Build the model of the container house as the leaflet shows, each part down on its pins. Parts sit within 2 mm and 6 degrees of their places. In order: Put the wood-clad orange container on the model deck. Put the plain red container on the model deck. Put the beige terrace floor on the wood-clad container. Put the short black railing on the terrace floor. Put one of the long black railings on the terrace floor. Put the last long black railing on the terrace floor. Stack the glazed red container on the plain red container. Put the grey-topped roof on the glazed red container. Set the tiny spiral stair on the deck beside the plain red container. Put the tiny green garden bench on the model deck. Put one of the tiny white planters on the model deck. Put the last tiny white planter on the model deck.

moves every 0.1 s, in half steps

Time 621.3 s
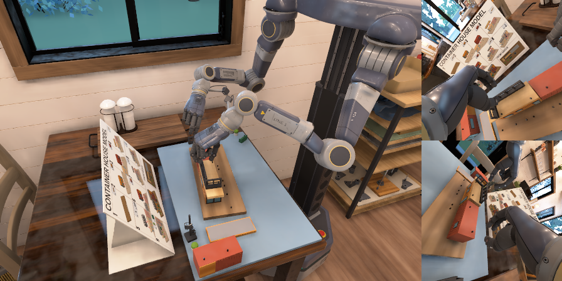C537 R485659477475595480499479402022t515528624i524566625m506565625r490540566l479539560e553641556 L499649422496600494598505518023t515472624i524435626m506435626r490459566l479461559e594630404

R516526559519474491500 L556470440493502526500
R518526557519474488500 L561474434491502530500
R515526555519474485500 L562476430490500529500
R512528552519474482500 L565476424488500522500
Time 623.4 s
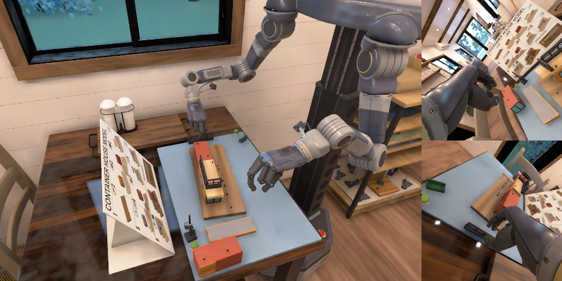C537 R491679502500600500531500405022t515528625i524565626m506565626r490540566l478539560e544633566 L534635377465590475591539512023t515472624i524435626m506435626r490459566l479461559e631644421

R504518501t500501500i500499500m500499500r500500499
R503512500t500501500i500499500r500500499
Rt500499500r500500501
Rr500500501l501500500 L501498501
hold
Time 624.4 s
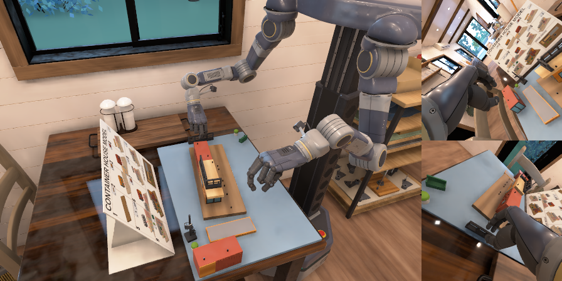C537 R492682502500600500531500405011t515534624i524559626m506559626r490540566l479539559e544634565 L534635378465590475591539512023t515472624i524435626m506435626r490459566l479461559e631644421

Rt500504500i500494500m500494500
Rt500504500i500494500m500494500
Rt500501500m500497500
Rt500505498i499498498m500498498r500500499
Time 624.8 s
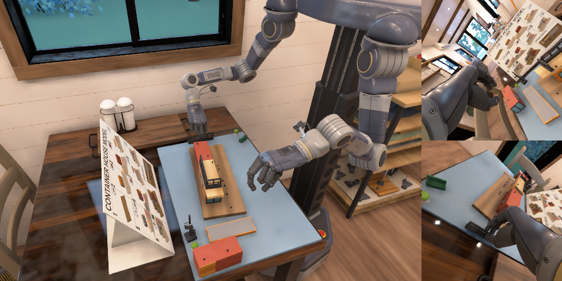C537 R492682502500600500531500405004t515535625i524554626m507554626r490540566l479539559e544634565 L534635378465590475591539512023t515472624i524435626m506435626r490459566l479461559e631644421

Rt500507498r500500497l500500497
Rt501509498i499497499m500497499
Rm499496499r500500497
Rt501506498i499495499r500500497l500500498
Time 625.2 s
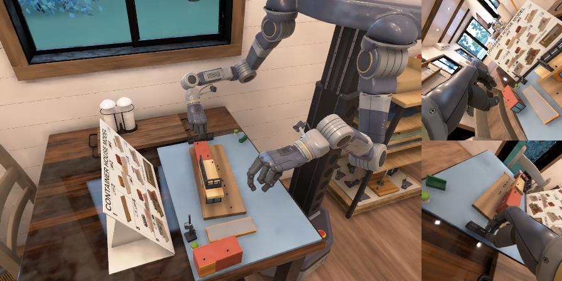C537 R492682502500600500531500405002t515537625i524554626m507554626r490540563l479540557e544634565 L534635378465590475591539512023t515472624i524435626m506435626r490459566l479461559e631644421

hold
Rr500501497l500501498
hold
hold
hold
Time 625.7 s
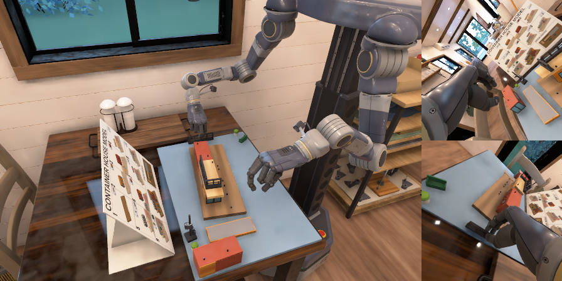C537 R492682502500600500531500405002t515536624i524553626m506553626r490541560l478541554e544634565 L534635378465590475591539512023t515472624i524435626m506435626r490459566l479461559e631644421

R501490501
R501478501
R503464500
R503454500
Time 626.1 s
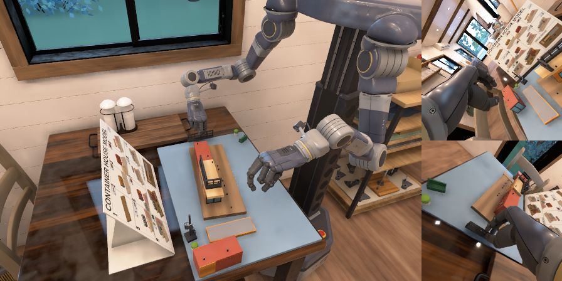C537 R492677502500600500531500405002t515536624i524553626m506553626r490541560l478541554e544633566 L534635378465590475591539512023t515472624i524435626m506435626r490459566l479461559e631644421

R503454500
R501462499
R501474501
R501486501
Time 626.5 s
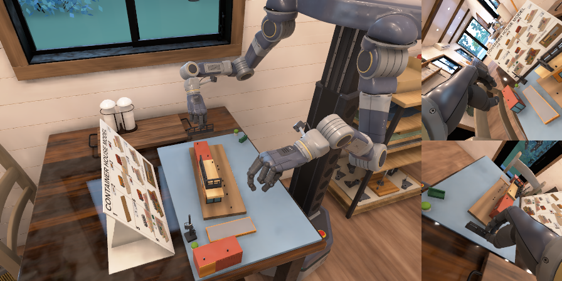C537 R492669502500600500532500405002t515536624i524553626m506553626r490541560l478541554e542631567 L534635378465590475591539512023t515472624i524435626m506435626r490459566l479461559e631644421

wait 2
R503498500
hold
R503496500
R503486497
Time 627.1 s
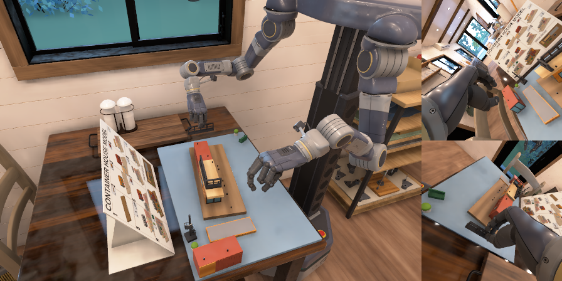C537 R492669502500600500531500405002t515536624i524553626m506553626r490541560l478541554e542631568 L534635378465590475591539512023t515472624i524435626m506435626r490459566l479461559e631644421

R502474491500502500500
R505462477500510500500
R508456461500520500500e489498498
R512462451500530500500
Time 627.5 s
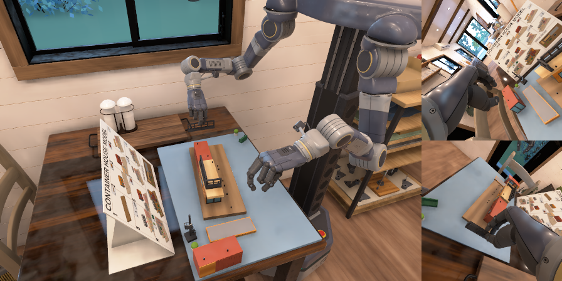C537 R492661497500600500524500403002t515536624i524553626m506553626r490541560l478541554e540631567 L534635378465590475591539512023t515472624i524435626m506435626r490459566l479461559e631644421

R514470450500536500500
R511478450500538500500
R509484452501538501500
R511486453500538500500
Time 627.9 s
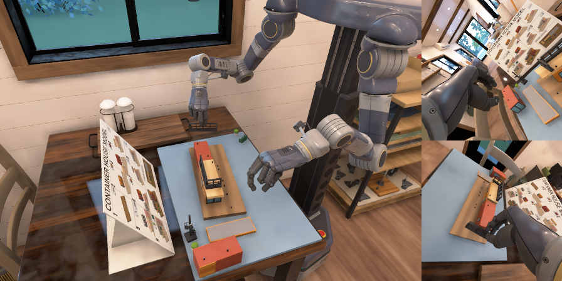C537 R495656486500600501496501400002t515536624i524553626m506553626r490541560l478541554e541634563 L534635378465590475591539512023t515472624i524435626m506435626r490459566l479461559e631644421

R511486453500538500500
R511488453500538500500
R511490450500538500500t500507498r500501499l500500499
R511492450500538500500
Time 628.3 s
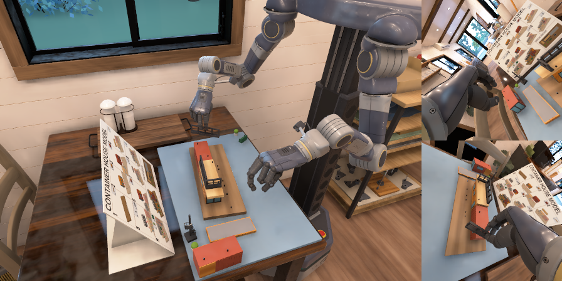C537 R497654475501600501468501405002t515536624i524553626m506553626r490541560l478541554e541637557 L534635378465590475591539512023t515472624i524435626m506435626r490459566l479461559e631644421

R509492452500538500500
R511492453500538500500
R511494453501540499500
R509494452500540500500
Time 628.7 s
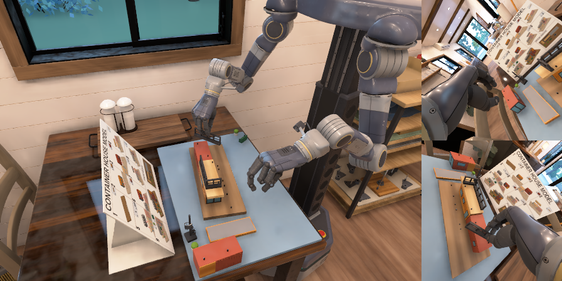C537 R499652464502600502442502419002t515536624i524553626m506553626r490542559l478541553e537638548 L534635378465590475591539512023t515472624i524435626m506435626r490459566l479461559e631644421

R509494452500538500500e466494457
R511494453500538500500e461490453
R509496452500538500500e463488446
R511496450500538500500e464486439
